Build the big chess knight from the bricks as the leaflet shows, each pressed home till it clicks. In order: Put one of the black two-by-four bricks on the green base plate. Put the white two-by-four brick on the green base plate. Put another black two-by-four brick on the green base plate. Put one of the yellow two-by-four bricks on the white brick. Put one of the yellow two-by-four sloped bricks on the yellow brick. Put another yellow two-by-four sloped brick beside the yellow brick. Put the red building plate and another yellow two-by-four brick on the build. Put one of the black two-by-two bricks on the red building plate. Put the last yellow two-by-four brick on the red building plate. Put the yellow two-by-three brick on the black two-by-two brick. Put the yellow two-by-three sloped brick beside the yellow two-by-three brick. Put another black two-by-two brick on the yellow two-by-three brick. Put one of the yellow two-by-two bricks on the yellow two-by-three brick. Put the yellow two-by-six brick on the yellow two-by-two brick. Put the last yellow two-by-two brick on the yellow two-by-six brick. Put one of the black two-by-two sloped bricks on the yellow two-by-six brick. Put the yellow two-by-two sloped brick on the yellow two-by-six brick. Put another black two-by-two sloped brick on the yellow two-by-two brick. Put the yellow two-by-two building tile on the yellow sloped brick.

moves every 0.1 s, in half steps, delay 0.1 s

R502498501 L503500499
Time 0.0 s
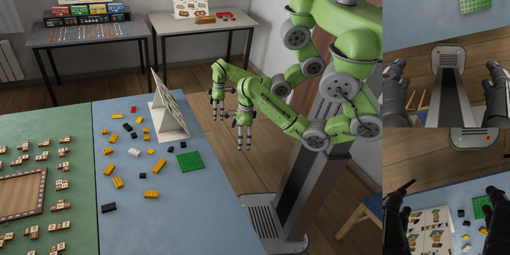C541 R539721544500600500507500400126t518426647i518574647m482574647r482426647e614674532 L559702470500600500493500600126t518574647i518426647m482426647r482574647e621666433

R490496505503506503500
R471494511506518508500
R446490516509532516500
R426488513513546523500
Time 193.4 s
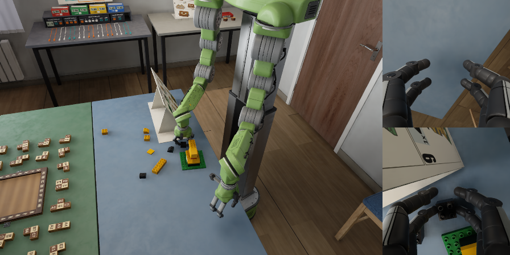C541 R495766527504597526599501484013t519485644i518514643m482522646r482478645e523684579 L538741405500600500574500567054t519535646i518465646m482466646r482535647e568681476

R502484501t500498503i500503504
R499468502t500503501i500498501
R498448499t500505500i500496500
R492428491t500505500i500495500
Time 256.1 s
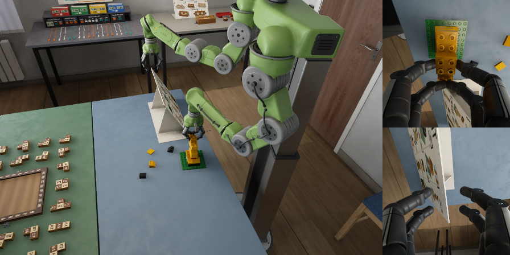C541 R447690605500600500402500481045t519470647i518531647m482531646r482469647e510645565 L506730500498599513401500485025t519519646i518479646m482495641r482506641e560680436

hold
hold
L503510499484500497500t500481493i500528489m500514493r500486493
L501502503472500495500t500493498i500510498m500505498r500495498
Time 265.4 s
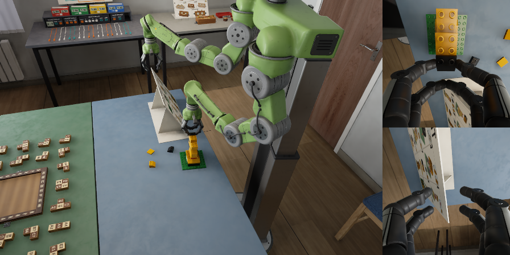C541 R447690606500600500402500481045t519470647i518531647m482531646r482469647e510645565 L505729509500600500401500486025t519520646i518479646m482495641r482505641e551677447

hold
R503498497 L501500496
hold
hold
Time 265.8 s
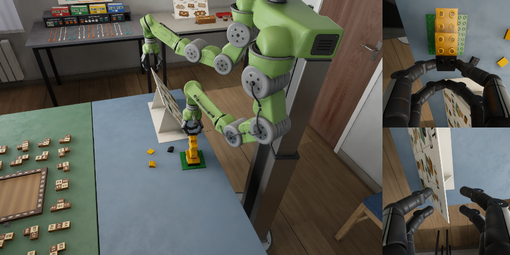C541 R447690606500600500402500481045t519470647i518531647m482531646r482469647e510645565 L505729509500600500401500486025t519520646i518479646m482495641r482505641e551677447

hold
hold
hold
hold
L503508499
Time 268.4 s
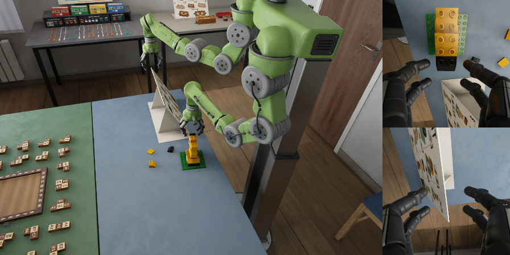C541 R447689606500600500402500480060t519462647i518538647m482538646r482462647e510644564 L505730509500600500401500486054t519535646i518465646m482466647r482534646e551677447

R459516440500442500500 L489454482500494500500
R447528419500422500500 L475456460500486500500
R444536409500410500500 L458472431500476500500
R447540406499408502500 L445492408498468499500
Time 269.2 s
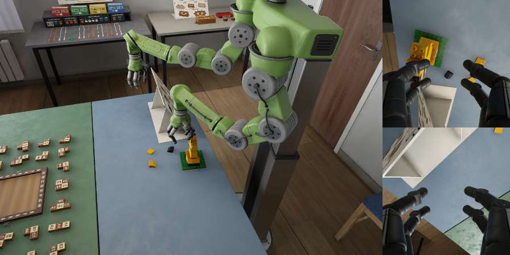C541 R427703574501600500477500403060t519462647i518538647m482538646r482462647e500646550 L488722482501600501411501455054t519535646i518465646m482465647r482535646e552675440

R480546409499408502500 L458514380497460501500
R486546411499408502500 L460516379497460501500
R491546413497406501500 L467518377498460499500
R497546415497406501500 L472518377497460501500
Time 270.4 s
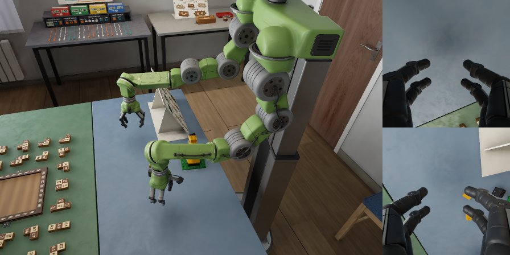C541 R429734521501600500598499521060t519462647i518538647m482538646r482462647e505657527 L475733407500600502475502403054t519535646i518465646m482465647r482535646e547678429

R554550421499406502500 L520526382498464499500
R558550422497406501500 L523528394497468501500
R566552423498408499500 L521526418496474501500
R570552424500410500500 L517524444498482499500
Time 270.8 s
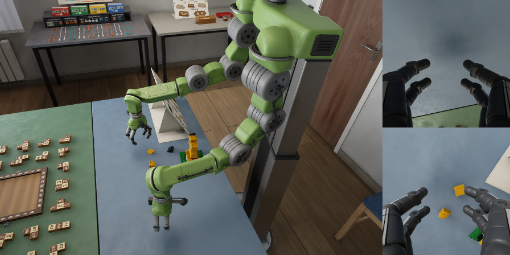C541 R440745504500600500563500578060t519462647i518538647m482538646r482462647e513662521 L479739383500600502500502400054t519535646i518465646m482465647r482535646e544679423

R572550431500416500500 L510516472
R569546439498424499500
R556538453497440501500
R540530469497458501500 L501498503497500501500
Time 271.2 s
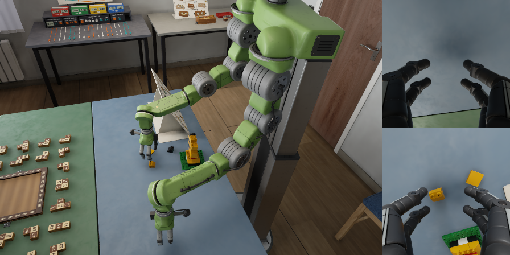C541 R454755489500600501509499600060t519462647i518538647m482538646r482462647e522666517 L480742378500600502505502400054t519535646i518465646m482465647r482535646e543680422

R522518484498476499500
R510506495
hold
hold
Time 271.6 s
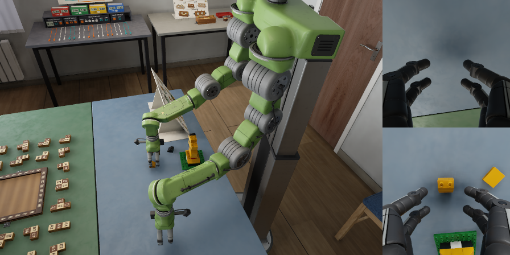C541 R458758486500600500494500600060t519462647i518538647m482538646r482462647e523667516 L480742378500600501505501400054t519535646i518465646m482465647r482535646e543680422

hold
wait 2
L503496505
R503500503
hold
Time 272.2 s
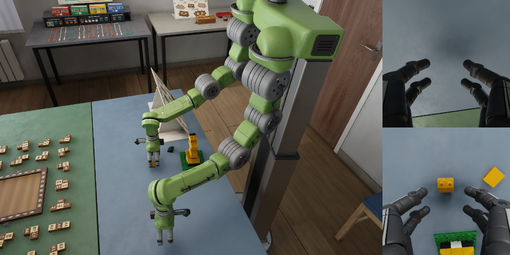C541 R458758486500600500494500600060t519462647i518538647m482538646r482462647e523667517 L480742378500600501505501400054t519535646i518465646m482465647r482535646e543680422

hold
R502498501
R502504501t500504500i500496500m500496500r500504500
R504522499t500510500i500490500m500491500r500509500
R506538500t500512500i500488500m500488500r500512500
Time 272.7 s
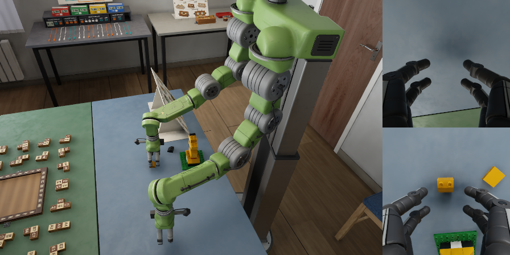C541 R458759486500600500494500600057t519464647i518537647m482536646r482464647e522668516 L480742378500600501505501400054t519535646i518465646m482465647r482535646e543680422

R506538502t500512500i500488500m500488500r500512500
R504528501t500505500i500493500m500489500r500511500
Rt500505500i500495500m500495500r500505500
Rt500502500i500498500m500499500r500501500
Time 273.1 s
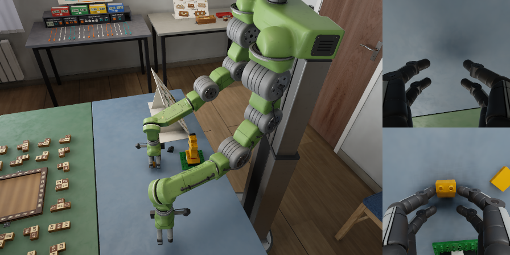C541 R459767486501600500494500600032t519476647i518524647m482523647r482477647e521669515 L480742378500600501505501400054t519535646i518465646m482465647r482535646e543680422

Rt500509498i500489497m500491497r500510497
Rt500515494i500478492m500480492r500520492
Rt500518493i500475490m500477491r500523491
Rt500514495i500479492m500487495r500513495
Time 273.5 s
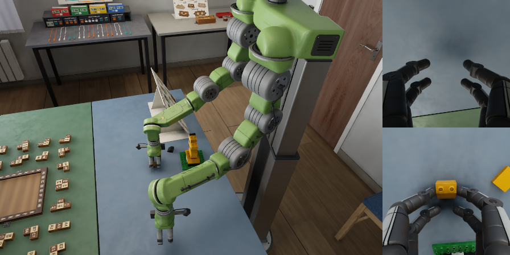C541 R459767486500600500494500600026t519480646i518522646m482510642r482490642e521669516 L480742378500600501505501400054t519535646i518465646m482465647r482535646e543680422

R502496501t500517494i500474490m500492497r500509497
R504488501t500524489i500465483m500483491r500517491
R509474497499506502500t500525489i500464483
R518458489500516500500t500526488i500464482m500481490r500518490
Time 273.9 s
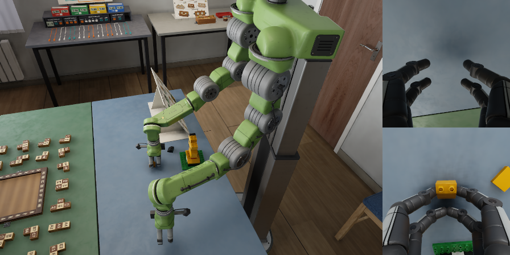C541 R459765486500600500494500600025t519480646i518521646m482506641r482495641e523669516 L480742378500600501505501400054t519535646i518465646m482465647r482535646e543680422

R534442480500528500500i500464482
R552426471500544500500
R568420466500556500500
R577418465501566498500
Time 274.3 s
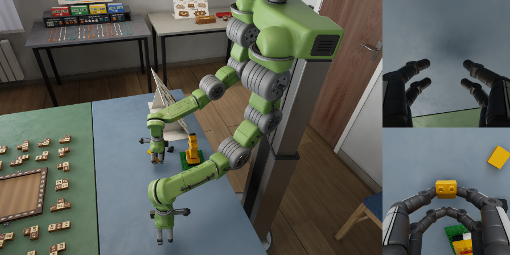C541 R466752481499600500519500598025t519480646i518521646m482505641r482495641e534668518 L480742378500600501505501400054t519535646i518465646m482465647r482535646e543680422

R584422471499570497500
R589426479499572497500 L501498503
R592430489501574498500e558482528
R596434498501578496500e556484534
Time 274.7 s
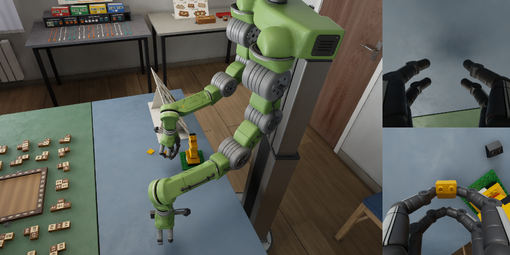C541 R484736475499600499563502577025t519480646i518521646m482505641r482495641e547665524 L480742378500600501505501400054t519535646i518465646m482465647r482535646e543680422

R597440505499578496500e556496540
R596450515499574497500e554504546 Le498492499
R586464520501566498500e547508543
R563488519501548496500e531514534 Le500496500
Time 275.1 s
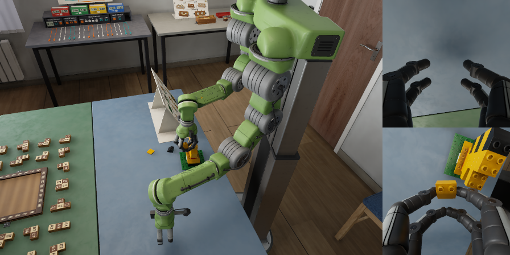C541 R503724477498600499594502534025t519480646i518521646m482505641r482495641e559665533 L480742378500600501505501400054t519535646i518465646m482465647r482535646e543679422

R542506514501532496500
R521508507
hold
hold
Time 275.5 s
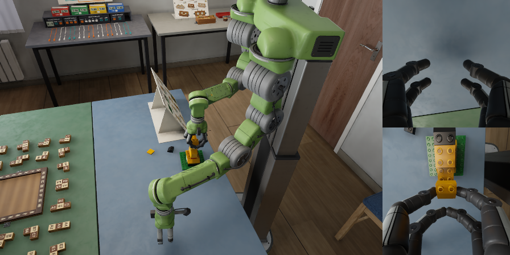C541 R510724479499600500599501516025t519480646i518521646m482505641r482495641e561667536 L480742378500600501505501400054t519535646i518465646m482465647r482535646e543679422

hold
hold
R499502515500502500500
R497508527
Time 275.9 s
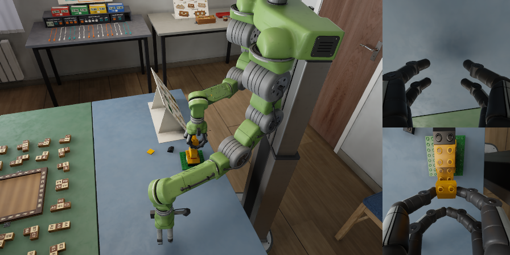C541 R510725479500600500599500516025t519480646i518521646m482505641r482495641e562667536 L480742378500600501505501400054t519535646i518465646m482465647r482535646e543679422

R497512527500502500500
R497514520
R500514513
R500512506
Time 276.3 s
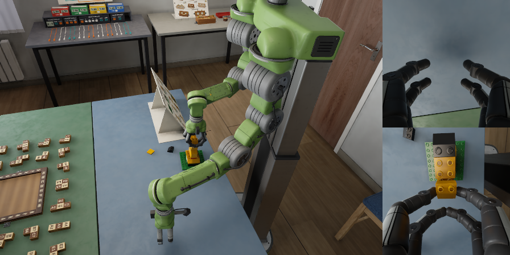C541 R509727483500600500599500514025t519480646i518521646m482505641r482495641e563668538 L480742378500600501505501400054t519535646i518465646m482465647r482535646e543679422

R501510503
R501508503
hold
hold
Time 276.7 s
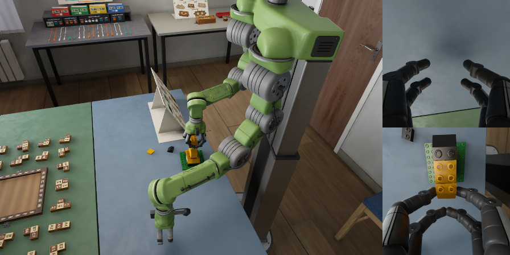C541 R509729484500600500599500514025t519480646i518521646m482505641r482495641e564668538 L480742378500600501505501400054t519535646i518465646m482465647r482535646e543679422

hold
hold
R503508503
R503514503
R503518503
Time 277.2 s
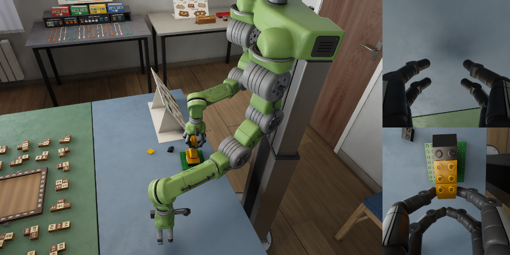C541 R509730484500600500599500514025t519481646i518521646m482505641r482495641e564669538 L480742378500600501505501400054t519535646i518465646m482465647r482535646e543679422

R505522504
R505518504
hold
hold
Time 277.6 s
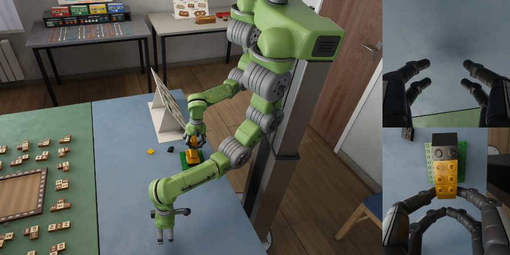C541 R509731484499600500599501514025t519481646i518521646m482505641r482495641e563669538 L480742378500600501505501400054t519535646i518465646m482465647r482535646e543679422

R503506505t500513495i500480493m500491495r500510495
R503498503t500499500i500499500m500499500r500501500
R501498503i500501500m500501500r500499500
R501498503t500499500i500501500m500501500r500498500
Rt500499500i500501500m500502500r500498500
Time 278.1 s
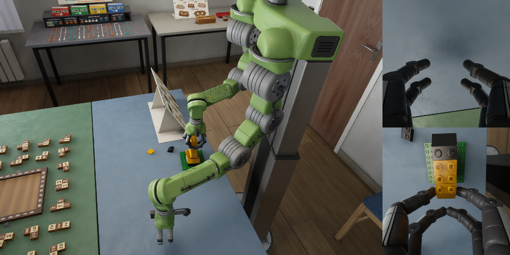C541 R509730484500600500599500514029t519478646i518523646m482507642r482493642e564669538 L480742378500600501505501400054t519535646i518465646m482465647r482535646e543679422

Rt500498500i500502500m500502500r500498500
Rt500498500m500506501r500495501
Rt500492500i500507500m500515503r500485503
R502498501t500487500i500512500m500523504r500478504
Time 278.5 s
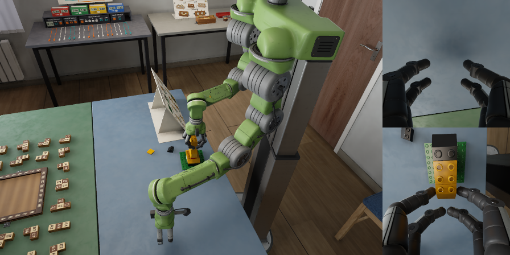C541 R509730484500600500599500514033t519476646i518525646m482510642r482490642e564669538 L480742378500600501505501400054t519535646i518465646m482465647r482535646e543679422

Rt500486500i500514500m500524503r500476503
Rt500492500i500509500m500517502r500483502
Ri500504500m500510501r500490501
hold
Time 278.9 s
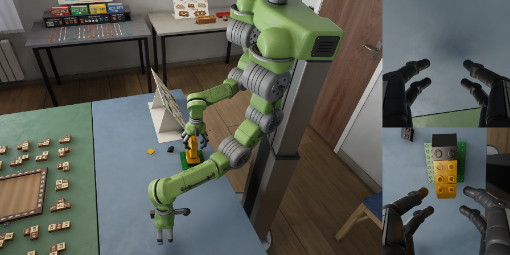C541 R509730484500600500599500514060t519462646i518538646m482535646r482465646e564669538 L480742378500600501505501400054t519535646i518465646m482465647r482535646e543679422

hold
R501496503r500499500
R501480503r500499500
R499460502500498500500
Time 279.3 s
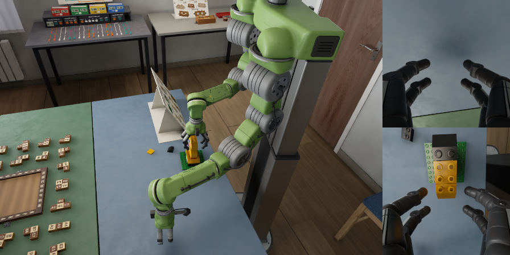C541 R509729484500600500599500514060t519462646i518538646m482537646r482463647e564668538 L480742378500600501505501400054t519535646i518465646m482465647r482535646e543679422

R492432504500494500500
R481414506500484500500e488482485 Le500498500
R454426516500460500500e477488475
R427460528500436500500e465494467
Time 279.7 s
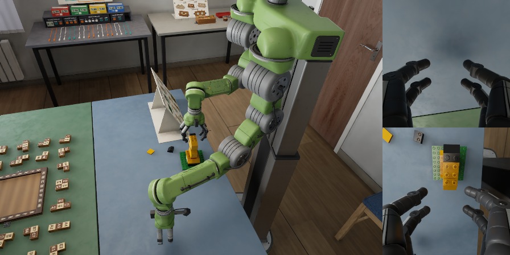C541 R504714485500600499596501528060t519462646i518538646m482538646r482462647e561665536 L480742378500600501505501400054t519535646i518465646m482465647r482535646e543679422

R418514542500424500500e467502474
R425560553502424501500
R442590559502428501500
R456600561499434502500
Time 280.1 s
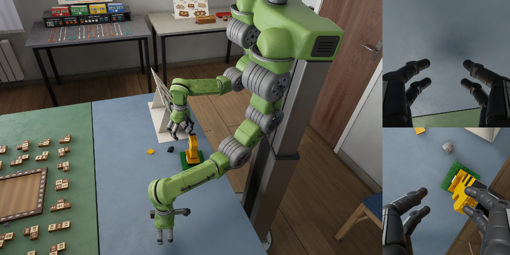C541 R488723495501600500569499573060t519462646i518538646m482538646r482462647e556667532 L480742378500600501505501400054t519535646i518465646m482465647r482535646e543679422

R468606563499440504500
R477610562499444504500
R485608558501452503500
R491600552501460503500
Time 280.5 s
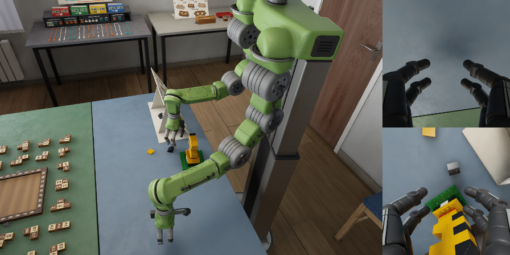C541 R483745508501600500535500594060t519462646i518538646m482538646r482462647e554673532 L480742378500600501505501400054t519535646i518465646m482465647r482535646e543679422

R496582539499470504500
R501560523499482504500
R501532511
R503512505
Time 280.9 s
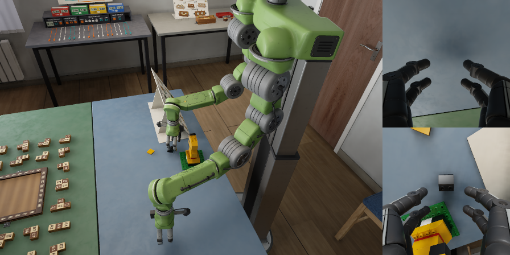C541 R482758513501600500520500598060t519462646i518538646m482538646r482462647e554676532 L480742378500600501505501400054t519535646i518465646m482465647r482535646e543679422

hold
hold
hold
R502500501500498500500
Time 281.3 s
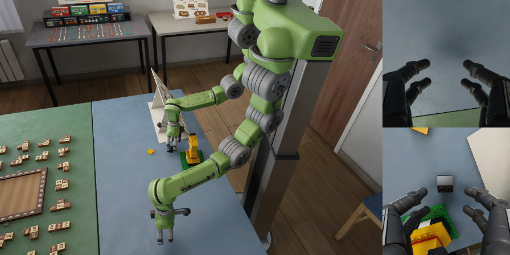C541 R482758513500600500521500598060t519462646i518538646m482538646r482462647e554676532 L480742378500600501505501400054t519535646i518465646m482465647r482535646e543679422

R502508501t500505500i500495500m500495500r500505500
R503526499t500510500i500489500m500489500r500511500
R501538498t500512500i500488500m500488500r500512500
R500536500t500512500i500488500m500488500r500512500
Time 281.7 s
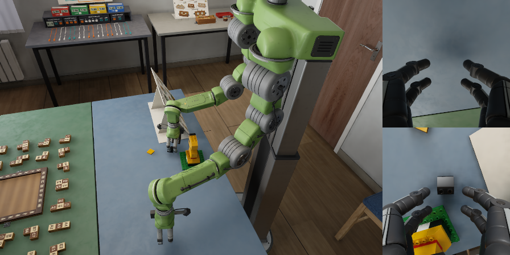C541 R482763513500600500520500598043t519471646i518530646m482530647r482470647e553678532 L480742378500600501505501400054t519535646i518465646m482465647r482535646e543679422

R500524500t500502500i500497500m500497500r500503500
Rt500509497i500486496m500486496r500514496
R504500501t500503500i500497500m500497500r500504500
Rt500506499i500492498m500492498r500508498
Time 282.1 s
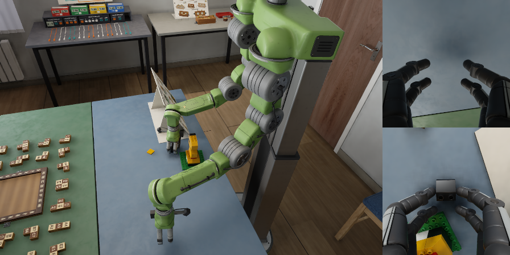C541 R482766513500600500520500598028t519477645i518522645m482518645r482482645e552678531 L480742378500600501505501400054t519535646i518465646m482465647r482535646e543679422

Rt500513496i500481493m500484494r500516494
Rt500522491i500468485m500471486r500528486
Rt500520491i500471487m500478489r500522489
Rt500520492i500473489m500489495r500512495
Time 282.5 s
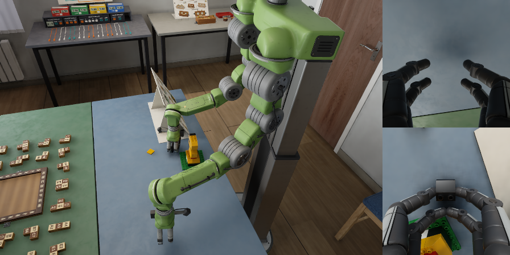C541 R482766513500600500520500598026t519479646i518520645m482505640r482494640e552678532 L480742378500600501505501400054t519535646i518465646m482465647r482535646e543679422

Rt500517494i500478492m500494498r500507498
R500500500t500514496i500480494m500496500r500504500
Rt500512496i500483494m500498500r500502500
Rt500509497i500486496m500501501r500499501
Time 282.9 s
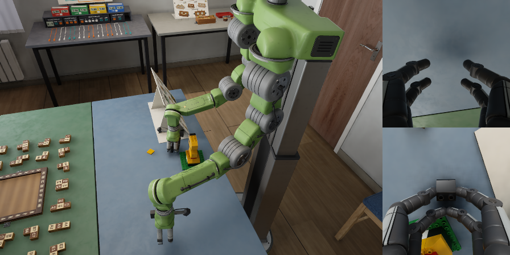C541 R481766513500600500520500598026t519479646i518521646m482507642r482493642e552679531 L480742378500600501505501400054t519535646i518465646m482465647r482535646e543679422

Rt500507498i500490497m500504502r500496502
Rt500505499i500492498m500507502r500493502
R502498501m500505502r500495502
R502490501t500514495i500481493m500494497r500507497
R502480501t500523491i500470487m500480490r500520490
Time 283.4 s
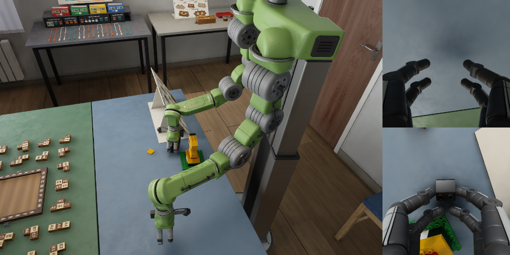C541 R482766513500600500520500598027t519478647i518521646m482511644r482489644e552678531 L480742378500600501505501400054t519535646i518465646m482465647r482535646e543679422

R503460497500502500500t500526488i500465482m500476486r500524486
R503440492500506500500t500527488i500464482m500480489r500520489
R506416481500516500500
R510402470500526500500i500463482
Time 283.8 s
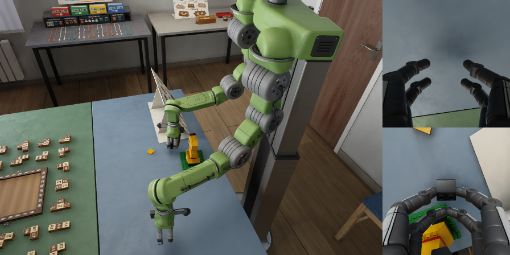C541 R482754511499600500525500597025t519480646i518521646m482505641r482495641e555675532 L480742378500600501505501400054t519535646i518465646m482465647r482535646e543679422

R516396459501538498500
R521400450501546498500
R529408444501556498500
R540414444499566497500e506474502
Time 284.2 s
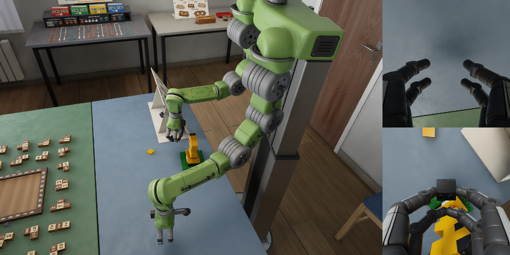C541 R486733501499600500554500584025t519480646i518521646m482505641r482495641e557671532 L480742378500600501505501400054t519535646i518465646m482465647r482535646e543679422

R555422449499574497500
R568434455501580498500
R577454465501578498500
R580470476499574497500
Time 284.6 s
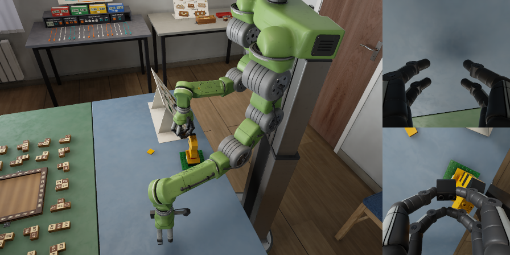C541 R498720491499600500590501544025t519480646i518521646m482505641r482495641e562667535 L480742378500600501505501400054t519535646i518465646m482465647r482535646e543678422

R567494489499556497500
R546512496501536498500
R523516501501518498500
R508508501
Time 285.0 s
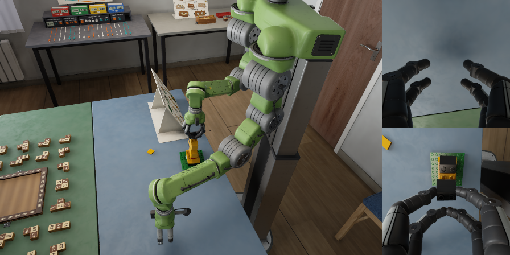C541 R508720490499600500599501517025t519480646i518521646m482505641r482495641e566669540 L480742378500600501505501400054t519535646i518465646m482465647r482535646e543678422

hold
hold
R499502516
R496506530500502500500
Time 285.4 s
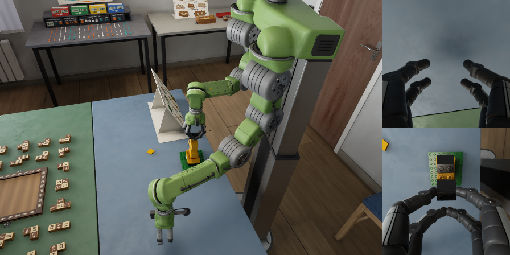C541 R508721490500600500599500516025t519480646i518521646m482505641r482495641e566669540 L480742378500600501505501400054t519535646i518465646m482465647r482535646e543678422

R496510530
R499512521
R501512511
R501508504
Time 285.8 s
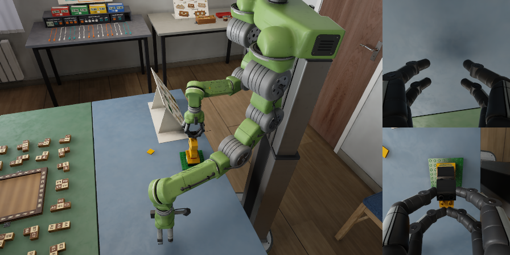C541 R507723495500600500599500515025t519480646i518521646m482505641r482495641e569670541 L480742378500600501505501400054t519535646i518465646m482465647r482535646e543678422

R502506501
R502506501
R502504501
hold
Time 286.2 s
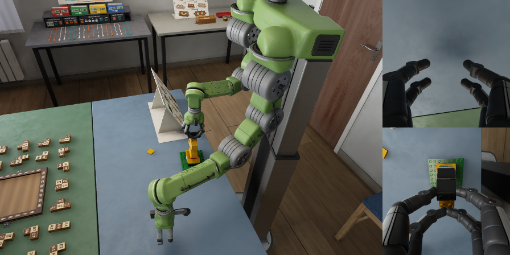C541 R507724495500600500599500515025t519480646i518521646m482505641r482495641e569670541 L480742378500600501505501400054t519535646i518465646m482465647r482535646e543678422

hold
R503508503492500499500
R503514505486500497500
R503516505480500497500e522520503 Le500498500
R504518506478500497500
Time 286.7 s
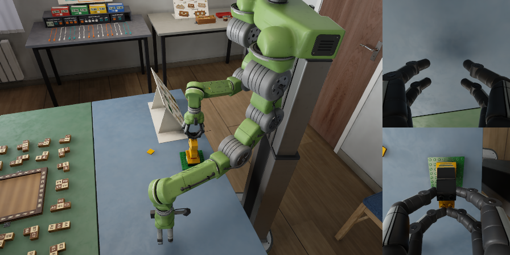C541 R507725495501600494599500515025t519481646i518521646m482505641r482495641e571672541 L480742378500600501505501400054t519535646i518465646m482465647r482535646e543678422

R504518506484500497500
hold
hold
R504512499515500499500t500519492i500471488m500485492r500515492 Le498508499
